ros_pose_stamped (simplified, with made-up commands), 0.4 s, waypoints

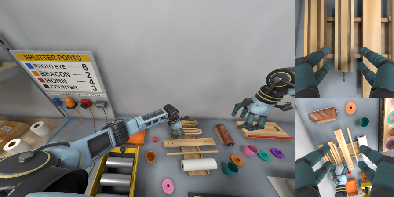R 541 -271 325, 0 1 -100, -99 -11 0, 56, tips 19 -36 131, 19 36 131, -19 36 131, -19 -36 131. L 562 -38 74, 17 -38 -91, -91 -41 0, 56, tips 19 36 131, 19 -36 131, -19 -36 131, -19 36 131. Base. Head 22 41. Camera 133 29 701, 70 28 -66, 37 -93 0
right_pose: {position: {x: 0.5409, y: -0.2711, z: 0.3250}, orientation: {x: -0.745, y: 0.668, z: 0.000, w: 0.003}}
right_gripper: {position: 0.0562}
right_thumb: {thumb_x: 0.0186, thumb_y: -0.0364, thumb_z: 0.1312}
right_index: {index_x: 0.0186, index_y: 0.0360, index_z: 0.1310}
right_middle: {middle_x: -0.0186, middle_y: 0.0360, middle_z: 0.1310}
right_ring: {ring_x: -0.0186, ring_y: -0.0358, ring_z: 0.1310}
left_pose: {position: {x: 0.5620, y: -0.0382, z: 0.0739}, orientation: {x: 0.820, y: -0.531, z: 0.181, w: 0.115}}
left_gripper: {position: 0.0559}
left_thumb: {thumb_x: 0.0185, thumb_y: 0.0363, thumb_z: 0.1308}
left_index: {index_x: 0.0186, index_y: -0.0359, index_z: 0.1310}
left_middle: {middle_x: -0.0186, middle_y: -0.0358, middle_z: 0.1310}
left_ring: {ring_x: -0.0186, ring_y: 0.0358, ring_z: 0.1310}
base: {forward: 0.0000, left: 0.0000, turn_left: 0.000}
head: {pan: 0.375, tilt: 0.723}

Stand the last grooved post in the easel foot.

right_pose: {position: {x: 0.5408, y: -0.2709, z: 0.3251}, orientation: {x: -0.745, y: 0.668, z: 0.000, w: 0.003}}
right_gripper: {position: 0.0566}
right_thumb: {thumb_x: 0.0186, thumb_y: -0.0360, thumb_z: 0.1305}
right_index: {index_x: 0.0186, index_y: 0.0368, index_z: 0.1306}
right_middle: {middle_x: -0.0186, middle_y: 0.0368, middle_z: 0.1306}
right_ring: {ring_x: -0.0186, ring_y: -0.0359, ring_z: 0.1304}
left_pose: {position: {x: 0.5614, y: -0.0386, z: 0.0396}, orientation: {x: 0.820, y: -0.531, z: 0.182, w: 0.115}}
left_gripper: {position: 0.0560}
left_thumb: {thumb_x: 0.0185, thumb_y: 0.0364, thumb_z: 0.1308}
left_index: {index_x: 0.0186, index_y: -0.0362, index_z: 0.1310}
left_middle: {middle_x: -0.0186, middle_y: -0.0362, middle_z: 0.1310}
left_ring: {ring_x: -0.0186, ring_y: 0.0361, ring_z: 0.1311}
base: {forward: 0.0000, left: -0.0002, turn_left: 0.000}
